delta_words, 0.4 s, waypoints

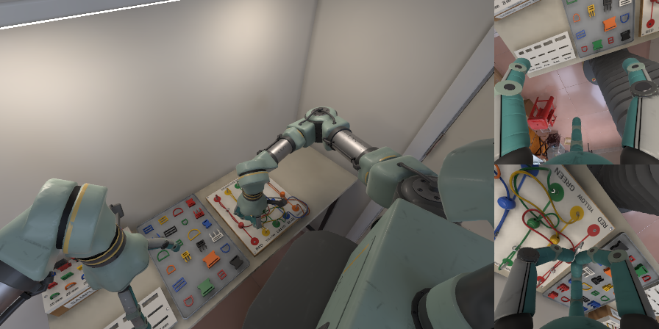R 14 681 386, 1 100 0, -60 0 -80, 3, tips 0 -12 132, 4 4 132, -9 5 132. L -207 467 135, 0 100 0, 62 0 78, 142, tips 0 82 147, 71 -41 147, -71 -41 147. Base. Camera 1537, 0 73 69, 100 1 0

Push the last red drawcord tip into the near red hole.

R left 25 down 51 near 35 cw 18 close 3t500503499i497497496m503498498 L right 0 B500500500
